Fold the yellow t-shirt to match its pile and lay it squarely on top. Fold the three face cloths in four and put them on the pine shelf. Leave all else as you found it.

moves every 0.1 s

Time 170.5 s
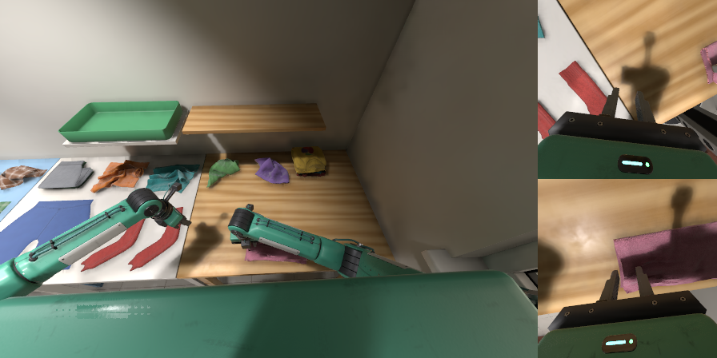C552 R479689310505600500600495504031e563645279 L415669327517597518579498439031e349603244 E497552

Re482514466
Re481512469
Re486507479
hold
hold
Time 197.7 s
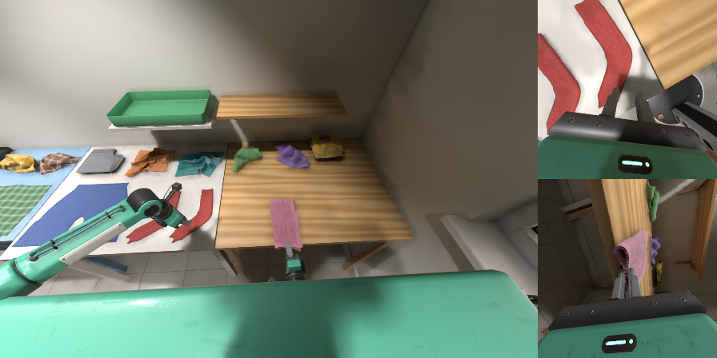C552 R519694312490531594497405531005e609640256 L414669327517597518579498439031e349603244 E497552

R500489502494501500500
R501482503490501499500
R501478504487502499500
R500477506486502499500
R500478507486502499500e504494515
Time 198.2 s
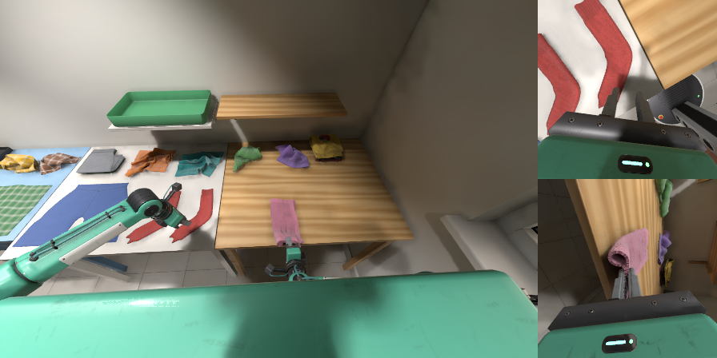C552 R519684315494551586497414550005e612638258 L414669327517597518579498439031e349603244 E497552

R500480508485502499500
R500482509485501499500
R500484510485501499500
R500485511486501499500
R500485512486501499500
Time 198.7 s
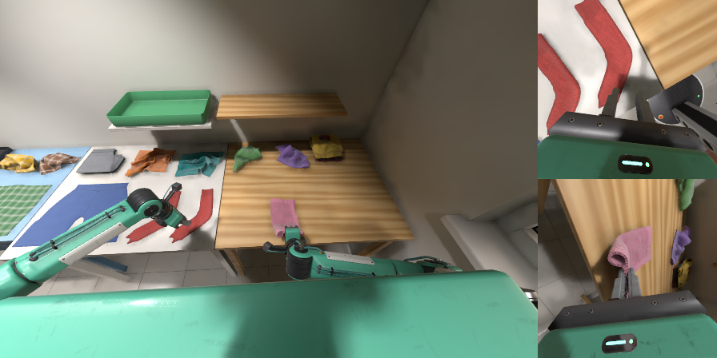C552 R518675321497572570497430572005e611635267 L414669327517597518579498439031e349603244 E497552

R500486514485500500500
R499487516485500500500
R500488518485500499500
R500489519485500499500
R500490519485500499500
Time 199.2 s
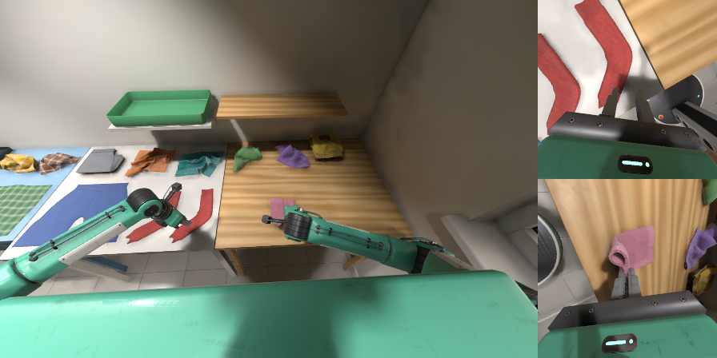C552 R518669331498588548496452588005e608632279 L414669327517597518579498439031e349603244 E497552

R499492519485500499500
R499494519485500500500
R500497519486500500500
R500500519486500499500
R500504519486500499500
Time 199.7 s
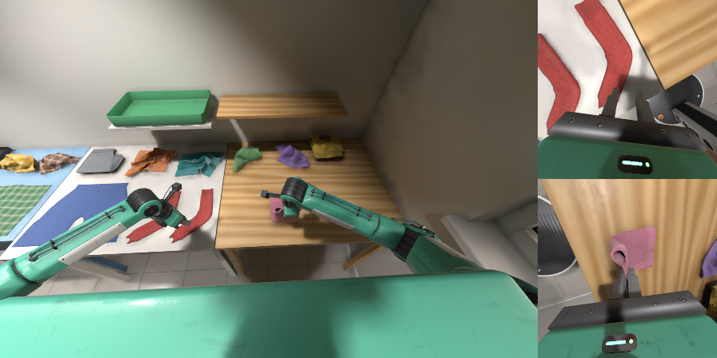C552 R517667340499597525496475597005e602628290 L414669327517597518579498439031e349603244 E497552

R499507520486500499500
R499509520486500500500
R499510519486500500500
R500511518487500499500
R500512518487500499500
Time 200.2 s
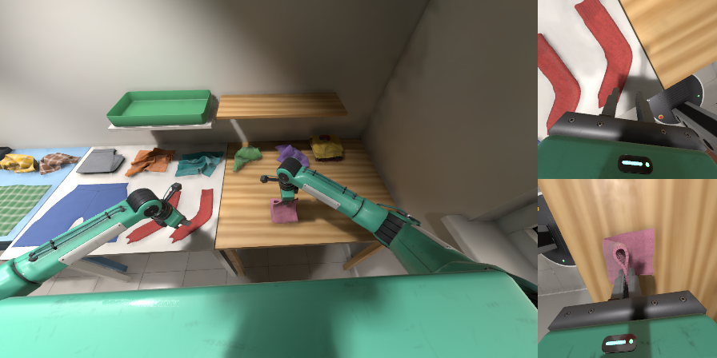C552 R517673351500600499495501600005e592626299 L414669327517597518579498439031e349603244 E497552

R500512516488500500500
R500513514490500500500
R500514513491500499500
R500515512492500499500
R500517511492500500500
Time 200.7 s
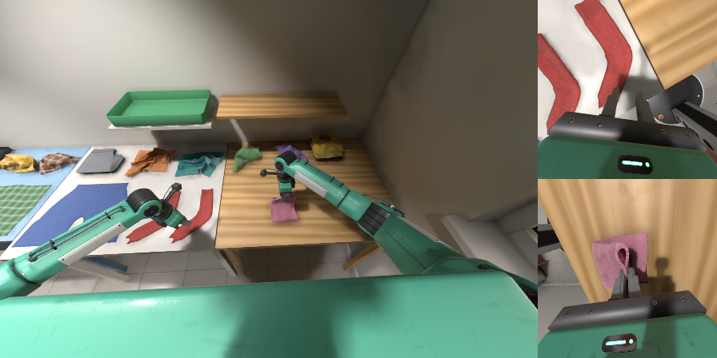C552 R516682360501598479496521598005e582624305 L414669327517597518579498439031e349603244 E497552

R501518510492500500500
R500518509493500500500
R500515507494500499500
R501512505495500499500
R501509503496500500500
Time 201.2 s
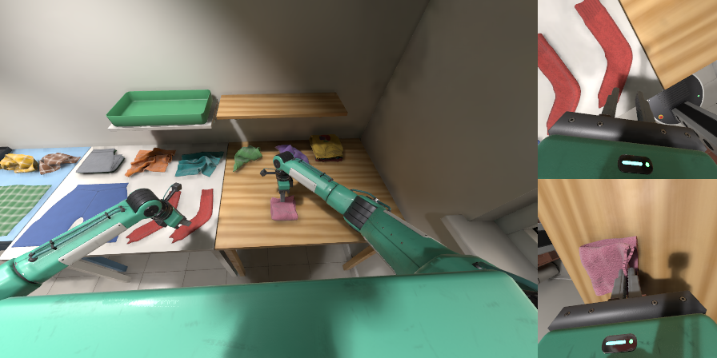C553 R516690364502594467496533594005e571622309 L415669327517597518579498439031e349603244 E497552

hold
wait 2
R501500499
R501500499
hold
hold
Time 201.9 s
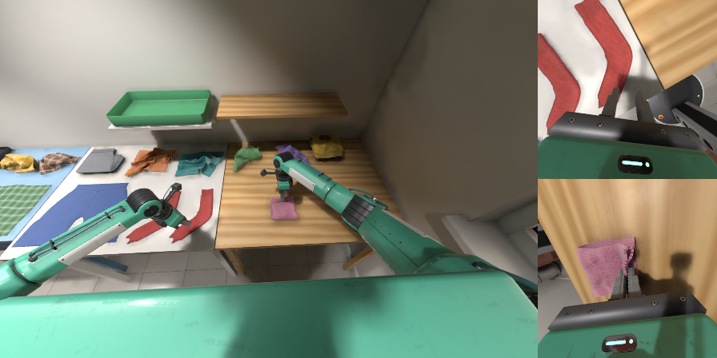C552 R516691365501594466496534594005e570621310 L415669327517597518579498439031e349603244 E497552

R501499499500500500510
R501498500500500500509
R501497500500500500507
hold
R501498501
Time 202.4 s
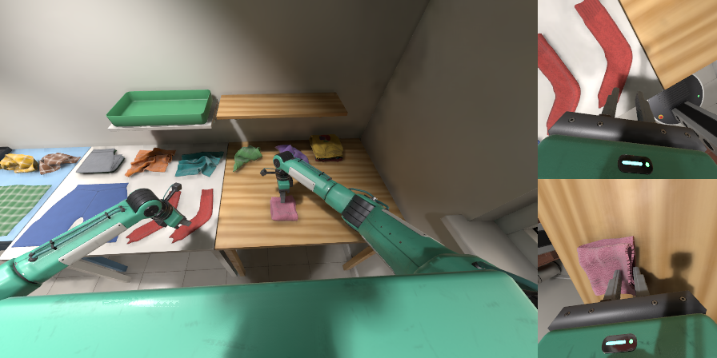C553 R516691365501594466496534594022e570621310 L415669327517597518579498439031e349603244 E497552

R501498506
R500498511
R499498513
R500496511501500500500
R501492504504500500503
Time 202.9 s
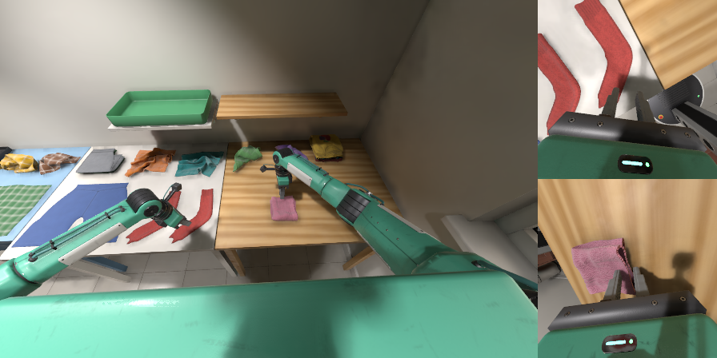C553 R516690370501594466496534594022e565618313 L414669327517597518579498439031e349603244 E497552

R501486497507500500506
R502478492509500501500
R502476490510500501503e529503493
R502481489511500501500e526503492
R501487486511500501504
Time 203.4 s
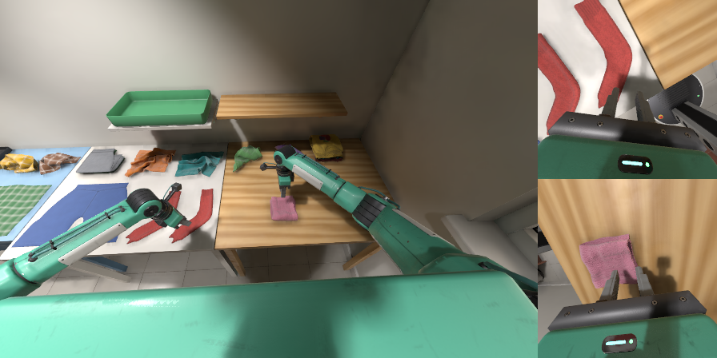C552 R516680368501598483495517598031e579620309 L414669327517597518579498439031e348603244 E497552

R501492482512500501500
R503495478513500501504
R504496474513500501500
R503496473513500501504
R503498473513500501500
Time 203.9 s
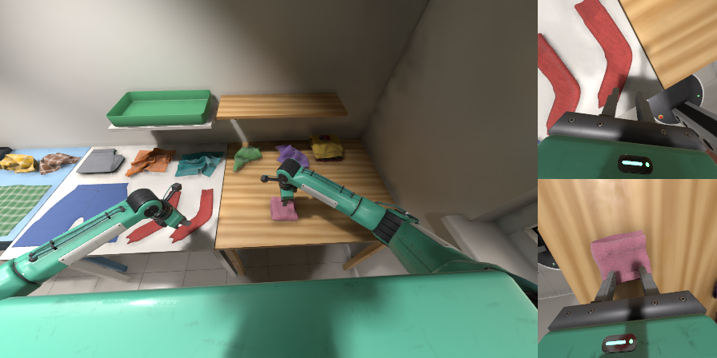C552 R517677356500600507495493600043e592626299 L414669327517597518579498439031e348603244 E497552

R503499475513500501500
R502500478512500500500
R501503480511500500500
R502507482511500501500
R502510483510500501503
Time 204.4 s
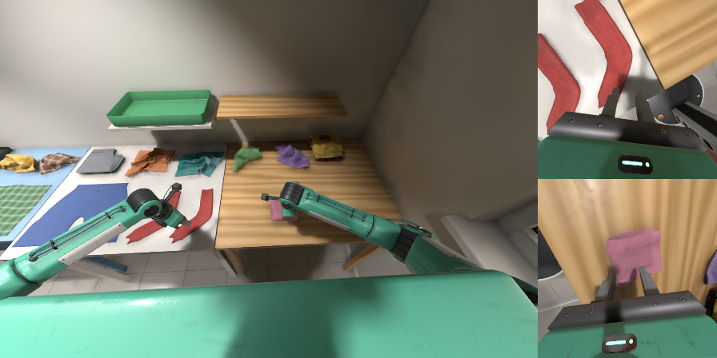C552 R517679345499596529495471596043e601630288 L414670327517597518579498439031e349603244 E497552

R502511485509500501500
R501512488508500501500
R501510491507500500500
R501507494504500500500
R501502497502500500500
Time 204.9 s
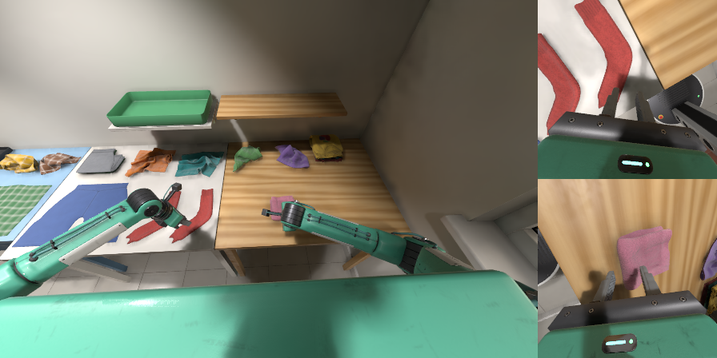C552 R517684339498591542496458591046e604632281 L414669327517597518579498439031e349603244 E497552

R501500499
hold
hold
R500503502502500501503
R500508505504500501505
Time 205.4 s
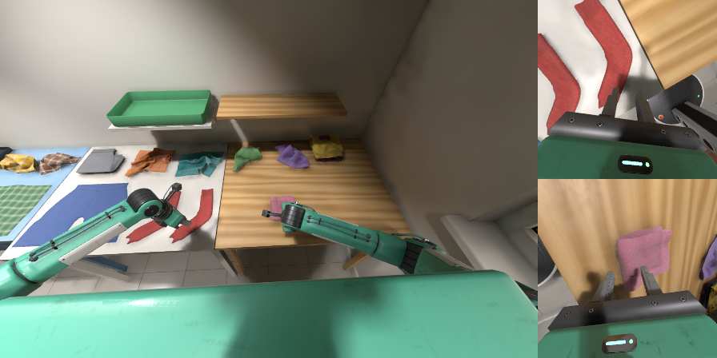C552 R517686340497590544496456590051e604633281 L414670327517597518579498439031e349603244 E497552

R501510506505500500500
R500510506506500500503
R500510506506500500500
R500509506505500501500
R501505505503500501500
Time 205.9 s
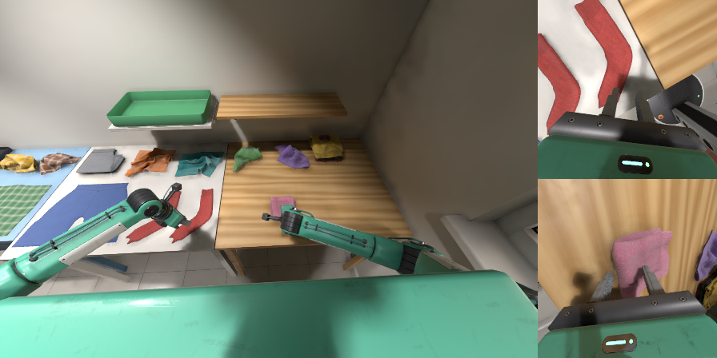C552 R517691344497585552496448585054e603634279 L414670327517597518579498439031e349603244 E497552

R501502503502500500491
R501501502501500500500
R501502500
R501502499500500500491
R501503498
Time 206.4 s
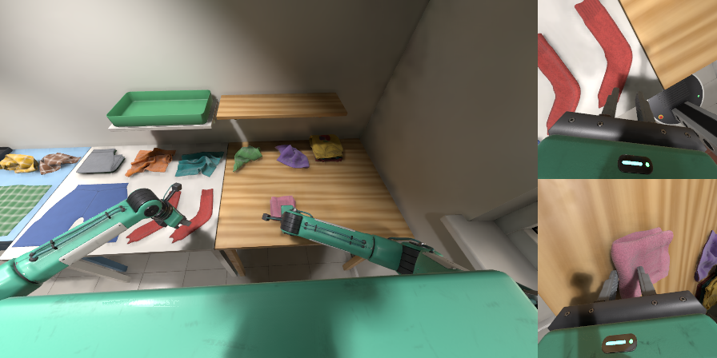C552 R517693344497585553496447585036e603635279 L414670327517597518579498439031e349603244 E497552

R501502499500500500491
R501502500
R500501500500500500491
R500501500
R500501500500500500492
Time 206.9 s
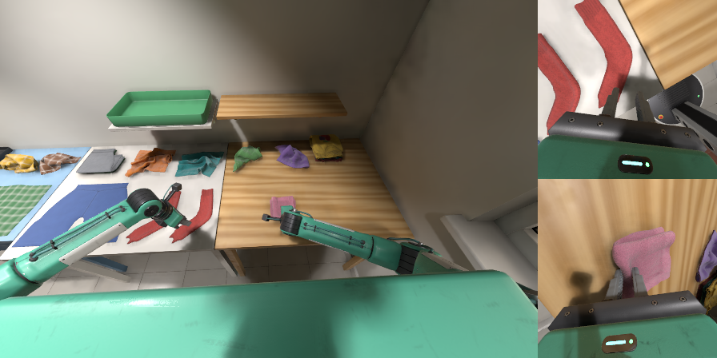C552 R517694345498585553496447585012e603635279 L414670327517597518579498439031e349603244 E497552

R501501500
R501501500500500501495
hold
R501500499500500500496
hold
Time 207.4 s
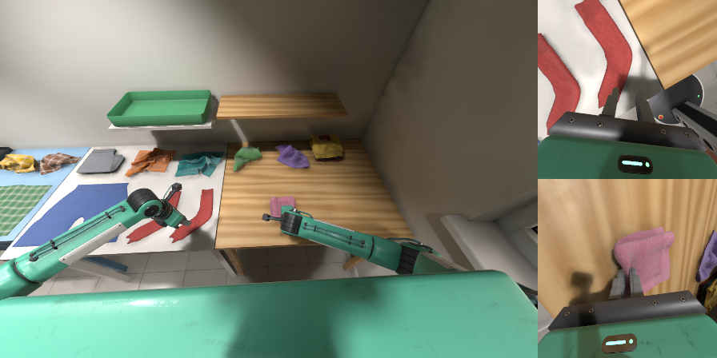C552 R517694345497585553496447585009e603635279 L414670327517597518579498439031e349603244 E497552

R501501499500500500496
hold
R501501499
hold
R501499500
R501492505
R501482510500500500500
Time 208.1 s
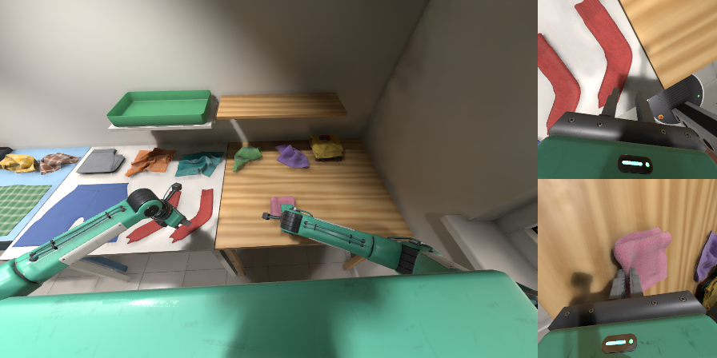C552 R517693346497585553496447585009e603635279 L414670327517597518579498439031e349603244 E497552

R500469517501500500500
R500459521502500500500
R500454521502500500500
R501454519502500500500
R502454517502500500500e502485520
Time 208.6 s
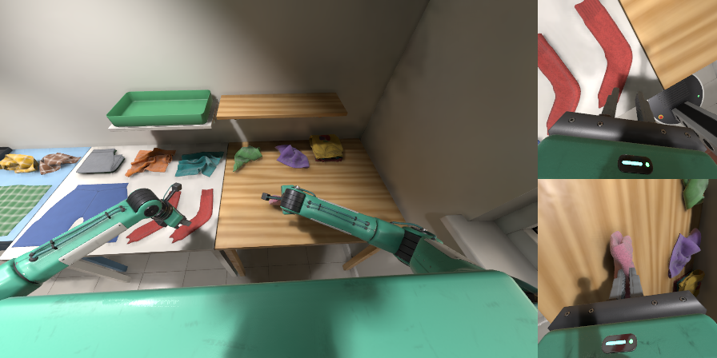C552 R517670357497583555496444583009e603629288 L414669327517597518579498439031e349603244 E497552

R505453517503500500500e504483520
R509452516
R512453514502500500500
R515452513502500500500
R517453513502501500500
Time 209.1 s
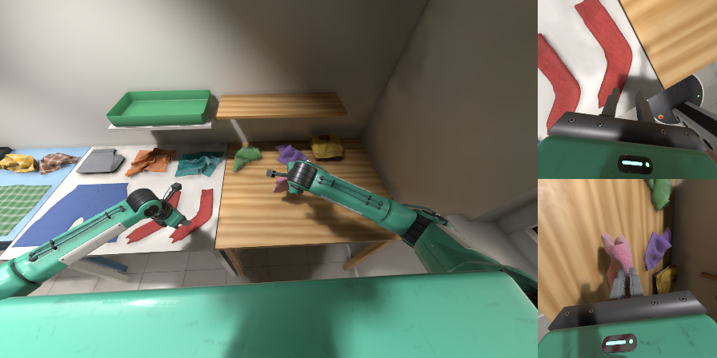C552 R522647364497581558496442581009e607620296 L414669327517597518579498439031e349603244 E497552

R518453513502500500500
R518453513503500501500
R519454514
R519454514502500500500
R520455513502500500500
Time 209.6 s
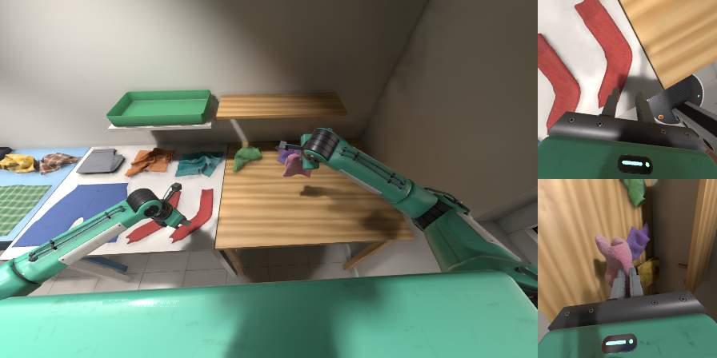C552 R532620373497579561496439579009e612609302 L414669327517597518579498439031e348603244 E497552

R520456513503500500500
R521456514
R522457514502500500500
R524458514503501500500
R525458513503501500500
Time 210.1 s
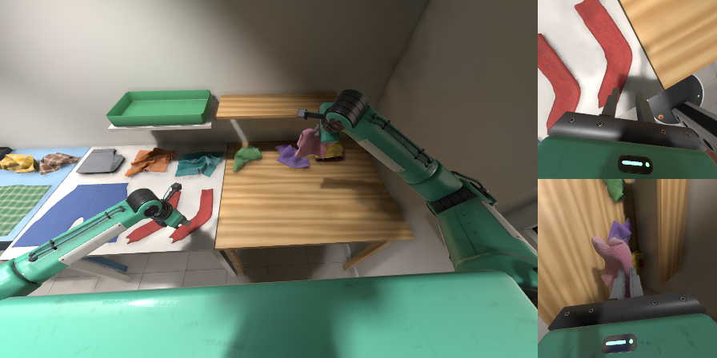C552 R544597381497576564496435576008e618597306 L414669327517597518579498439031e348603244 E497552

R523461511503500500500
R522466510
R518473509502500500500
R512481506
R507490502
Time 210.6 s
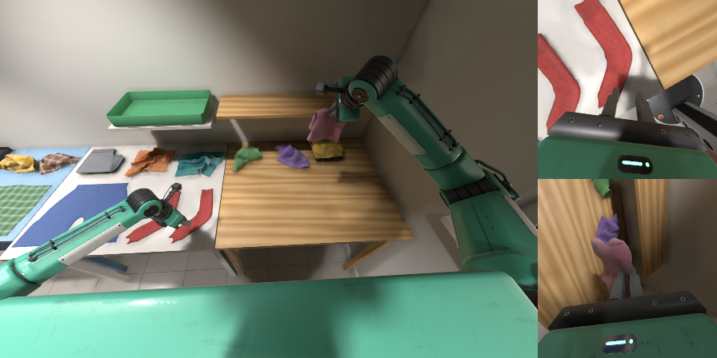C552 R553583386497575566496434575008e621589307 L414669327517597518579498439031e348603244 E497552

R503496500
hold
hold
hold
hold
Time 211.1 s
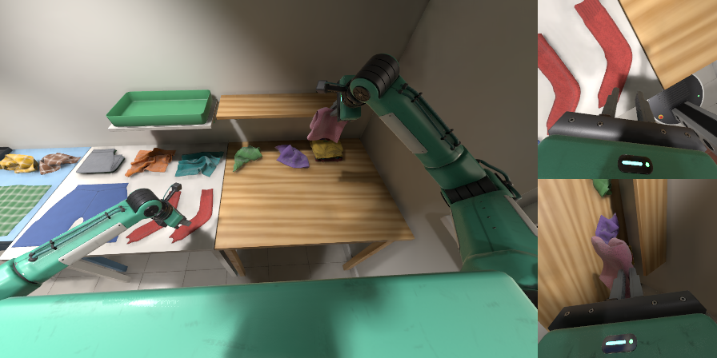C552 R553582386497575566496433575008e622589307 L414669327517597518579498439031e348603244 E497552

hold
R500499498
hold
hold
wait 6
B505499500
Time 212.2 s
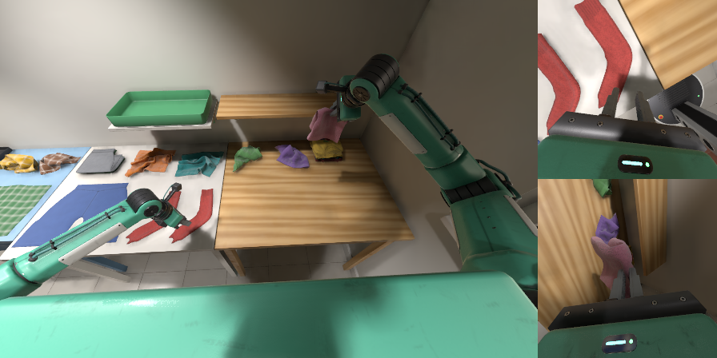C552 R553582386497575566496433575008e622589307 L414669327517597518579498439031e348603244 E497552

B517495501
B531492501
R502503505500500501497 B541489501
R502503505500500501497 B545488501
B544488501
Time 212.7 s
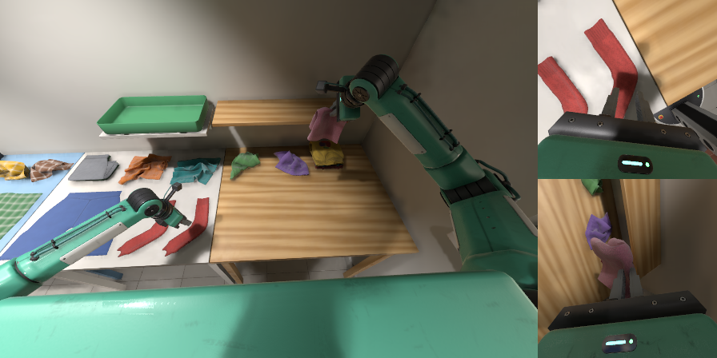C553 R553583386497575567497433574008e622589307 L414670327517597518579498439031e349603244 E497552

R501497495 B538489501
B529492501
B516496501
hold
hold
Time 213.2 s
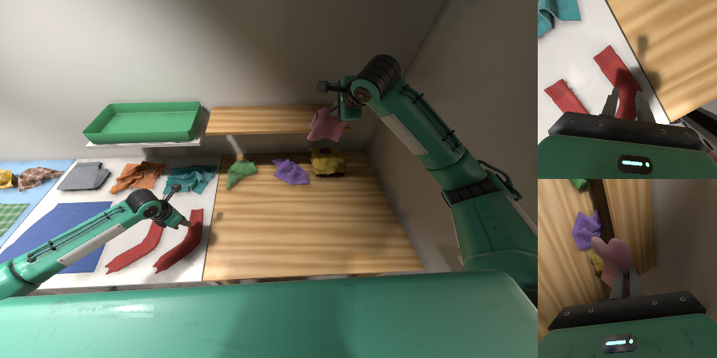C553 R553583384496575567497433574008e622589305 L414669326517597518579498439031e348602242 E497552

hold
hold
R501501503500500500497
R501501502500500500497
R501499499
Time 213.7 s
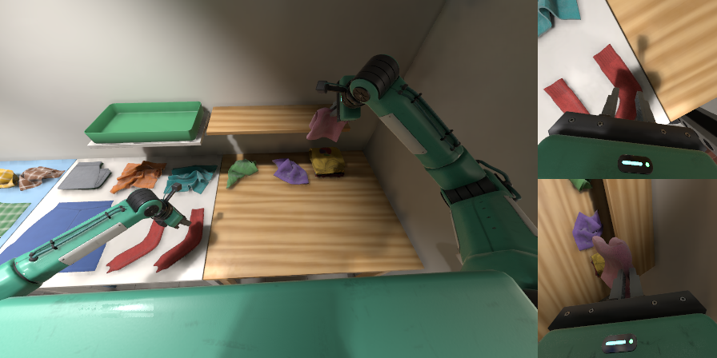C553 R553583386497574567496433574008e622589306 L414669327517597518579498439031e348603243 E497552

hold
hold
hold
hold
hold
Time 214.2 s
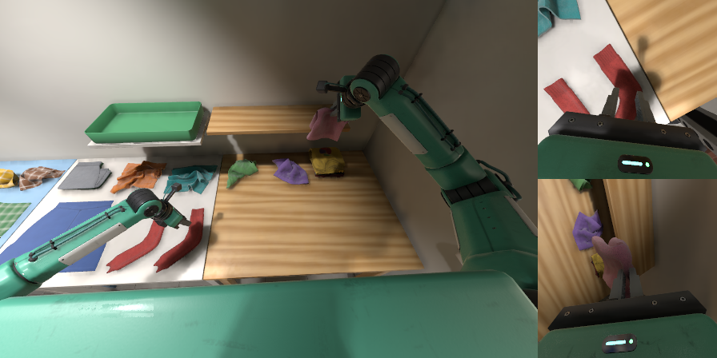C552 R553582386497574567496433574008e622589307 L414669327517597518579498439031e348603244 E497552

hold
hold
hold
hold
hold
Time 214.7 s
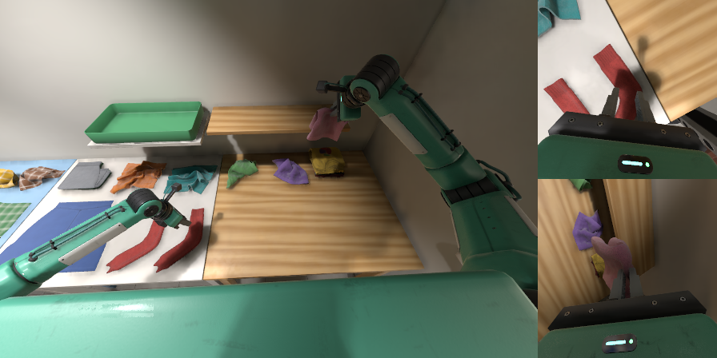C552 R553582386497574567496433574008e622589307 L414669327517597518579498439031e348603244 E497552

R501498505501500500500
R502497513503500500500
R503497522504500500497
R503497528505500501497
R503496531506500501497
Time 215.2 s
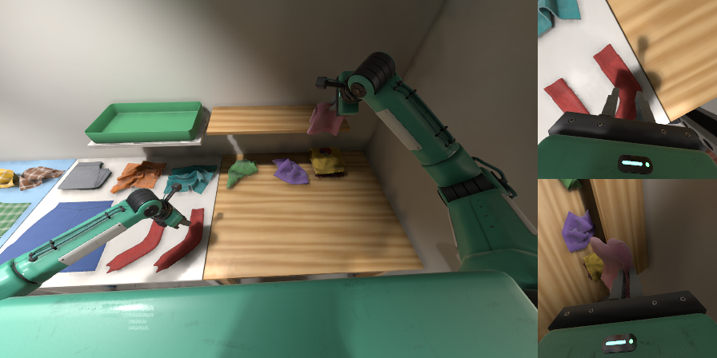C552 R554582393497572570496430572008e620589308 L414669327517597518579498439031e348603244 E497552

R502496530506500500497
R502497530506501500497
R501498530506501500497
R501498530506500500497
R500498531506500501497
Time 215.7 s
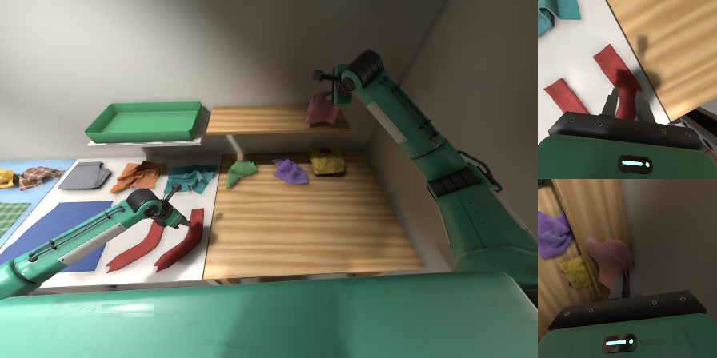C553 R554581412497564577497423564008e615589312 L414669327517597518579498439031e348603244 E497552

R499498532505500501497
R499499533504500500497
R499500535503500500497
R498500537503500500497
R498501537504500500497
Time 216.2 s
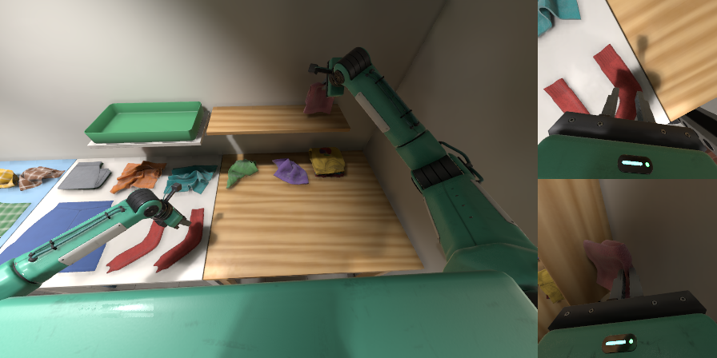C553 R554581431496559581497419559008e606587319 L414669327517597518579498439031e348603244 E497552

R499501534504500501497
R499502530504500501497
R499502525504500500497
R500502517503500500497
R501503510503501500497
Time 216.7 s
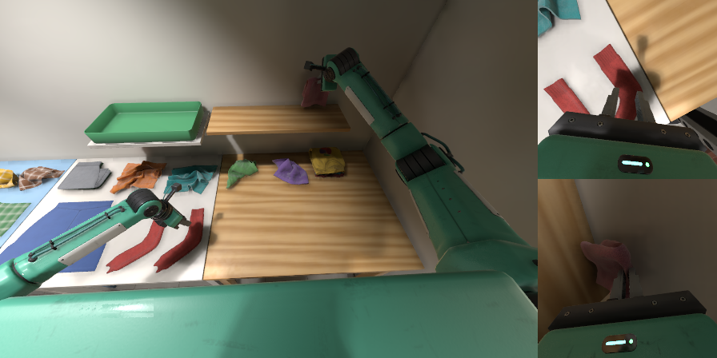C553 R553583446496555584497416555008e597584324 L414669327517597518579498439031e348603243 E497552

R500506504502500500497
R500509501501500500500
R501510500
R501512499
R501512499
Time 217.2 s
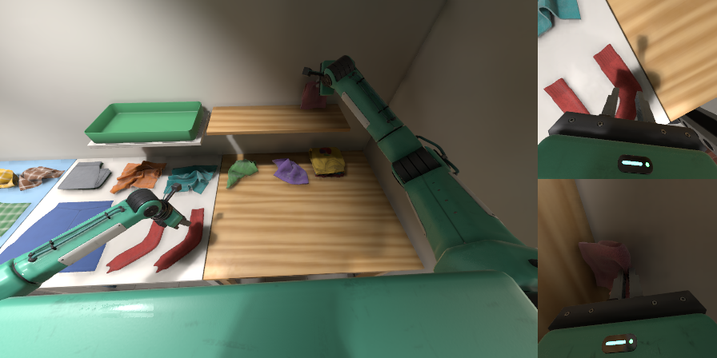C553 R553587449496553585497415553008e596587323 L414669327517597518579498439031e348603243 E497552

R501510499
R501506499
hold
hold
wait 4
R501498499
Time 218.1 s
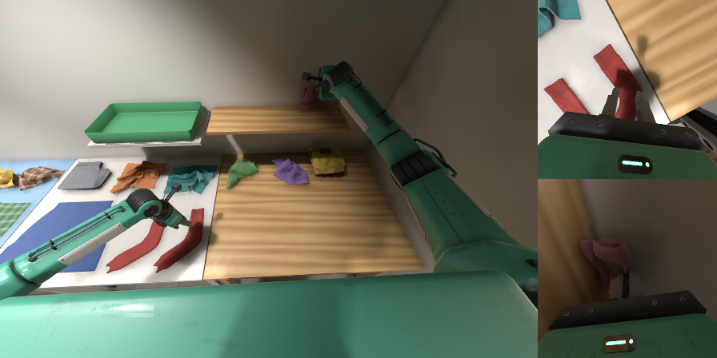C553 R553591449496553585497415553008e596588323 L414669327517597518579498439031e348603243 E497552

hold
hold
hold
R501501495
R502504491501500501500
R503504487
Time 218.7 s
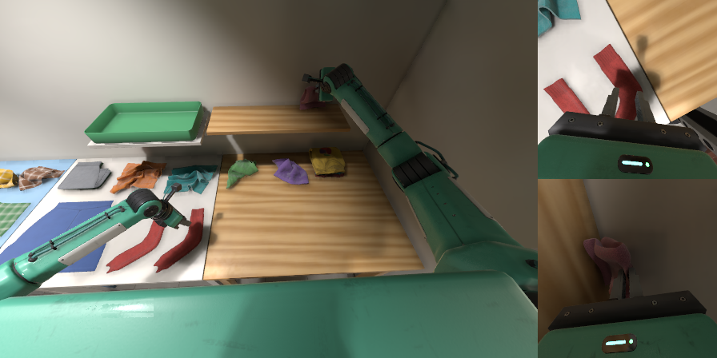C553 R553593447496553585498415553008e597590322 L414669327517597518579498439031e349603243 E497552

R502503483
R501503481500500500500
R502504481
R501505482
R501507483
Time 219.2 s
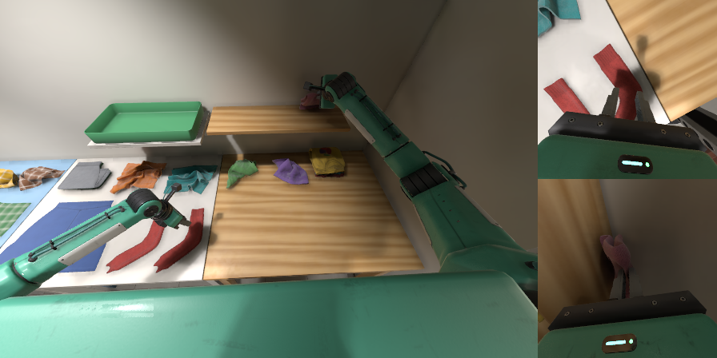C553 R553595438496553585498415553008e603594317 L414669327517597518579498439031e348603244 E497552

R502508483499500500500
R502509484
R502508485499500500500
R501509485
R501509486499500500500
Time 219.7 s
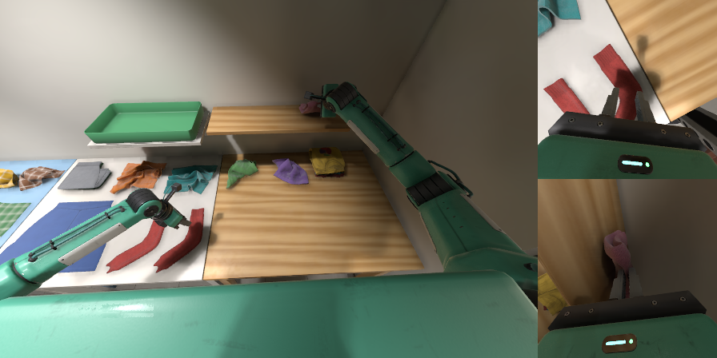C553 R554601430496555584498416554008e608598312 L414669327517597518579498439031e348603244 E497552

R501510487498500500500
R501510488
R501510488498500500500
R501511489
R501510490498500500500
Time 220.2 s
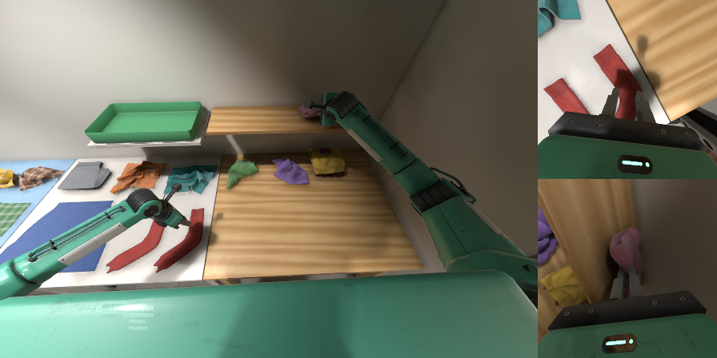C553 R554607424497557582498418557008e611601309 L414669327517597518579498439031e348603244 E497552

R501512490497500500500
R501512491497500500500
R501511492498500500500
R501509493498500500500
R501508494498500500500
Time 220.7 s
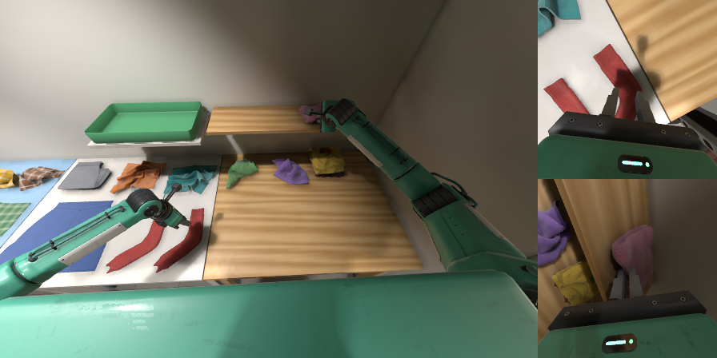C552 R554613420497561579498420561008e612603306 L414669327517597518579498439031e348603244 E497552

R500506496
R500504497499500500500
hold
hold
hold
R501499500499500500507
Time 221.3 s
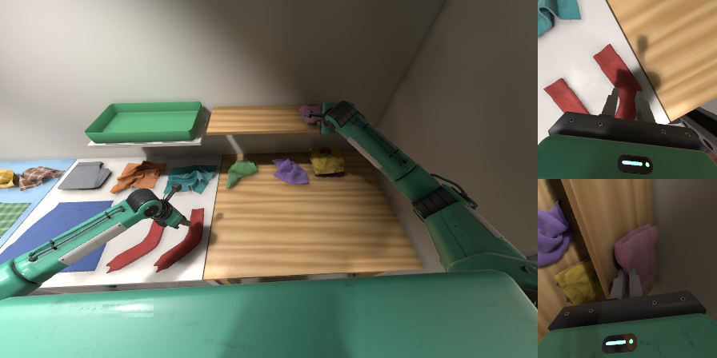C552 R554614420497561579498421561008e612604306 L414669327517597518579498439031e348603244 E497552

R501498500499500500510
R500497501499500500508
R500498500499500500510
R500497500
R501497498500500500507
